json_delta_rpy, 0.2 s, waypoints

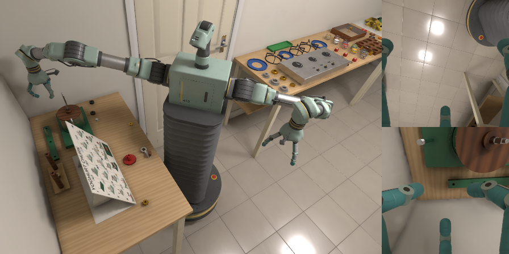R 183 -802 226, 0 0 -100, 98 22 0, 64, tips 0 -40 142, 35 20 142, -35 20 142. L 240 440 287, 1 0 -100, 0 -100 0, 142, tips 0 82 147, 71 -41 147, -71 -41 147. Base. Camera 994 133 1113, -67 -11 -73, -23 97 7

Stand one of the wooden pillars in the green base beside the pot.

{"right": {"position": {"x": 52.7, "y": 31.8, "z": -1.6}, "rotation": {"roll": 0.1, "pitch": 0.1, "yaw": 10.5}, "thumb": {"thumb_x": 0.0, "thumb_y": 0.1, "thumb_z": 0.0}, "index": {"index_x": -0.3, "index_y": -0.1, "index_z": -0.1}, "middle": {"middle_x": 0.3, "middle_y": -0.1, "middle_z": -0.1}}, "left": {"position": {"x": 0.6, "y": 0.7, "z": -0.5}, "rotation": {"roll": -0.1, "pitch": 0.1, "yaw": 0.0}}, "base": {"forward": 0.1, "left": 0.0, "turn_left": 0.0}}
